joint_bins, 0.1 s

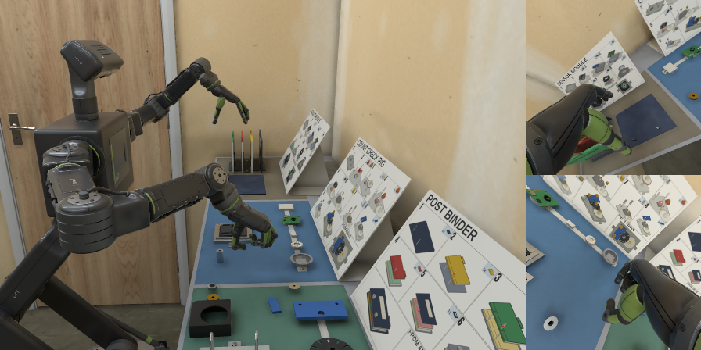R joints 87 67 -88 119 -120 66 -127, 479 -260 64, -1 0 -100, 100 9 -1, 20, tips 16 22 107, 17 70 107, 6 44 74, -10 40 66, -21 39 60. L joints 97 81 -58 113 86 -93 31, 412 383 264, 1 0 -100, -100 0 -1, 96, tips 15 12 123, 21 -106 124, 4 -106 125, -13 -107 122, -28 -104 102. Torso joints 371. Base. Camera 446 -1166 565, 6 95 -32, 100 -6 1

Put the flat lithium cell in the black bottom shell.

127 134 129 119 136 121 111 38 129 131 127 129 125 127 128 128 125 129 128 127 128 128 126 128 128 128 128 128 128 128 255 128 128 128 128 128 128 128 128 128 128 128 128 128 128 128 128 128 128 128
